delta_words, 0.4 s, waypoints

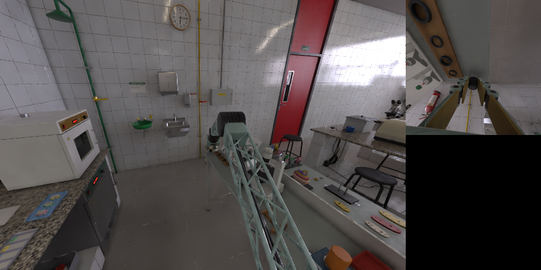R 81 658 1252, -5 79 61, -100 0 -8, 28. Base. Camera 713, 0 37 93, 100 0 0

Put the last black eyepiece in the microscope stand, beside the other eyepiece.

R right 57 up 86 near 106 tipnear 8 ccw 2 tipright 5 close 14 B500500500
